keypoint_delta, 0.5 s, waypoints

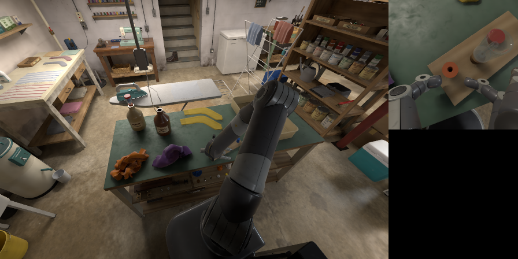R 129 870 593, 6 86 50, 99 0 -13, 46, tips 0 -36 158, 30 125 157, 0 33 160, -30 125 157. Camera 898, 0 73 68, 100 0 0

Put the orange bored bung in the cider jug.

R479499532538501511534501468t500500500i500500500m500501500r500500500
